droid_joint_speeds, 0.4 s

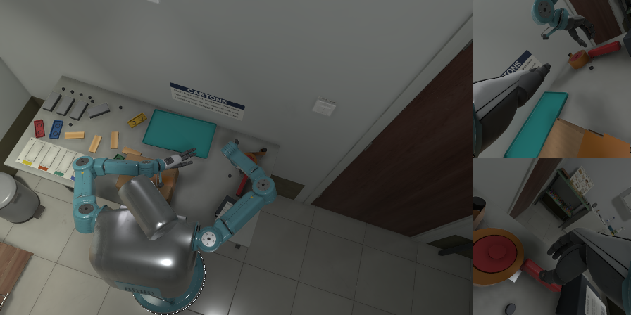R joints 107 43 -116 93 -99 104 -26, 488 -358 100, -5 1 -100, -28 -96 0, 38, tips 15 20 124, 22 73 126, 4 73 126. L joints 69 31 -78 124 25 -62 52, 462 -22 129, 23 -21 -95, -70 64 -31, 30, tips 56 -104 74, 27 -143 97, 5 -154 102. Torso joints 260. Base. Camera -172 -277 1758, 41 -1 -91, 16 -98 8

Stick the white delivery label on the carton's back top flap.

[0.06, 0.01, -0.01, 0.01, 0.03, 0.03, -0.02, 0.60, 0.000, 0.000, 0.000, 0.000, 0.000, 0.000, 0.000, 0.000, 0.000, 0.00, 0.00, 0.00, 0.00, 0.00, 0.00, 0.00, 0.69, 0.000, 0.000, 0.000, 0.000, 0.000, 0.000, 0.000, 0.000, 0.000, 0.001, 0.000, 0.000, 0.000]
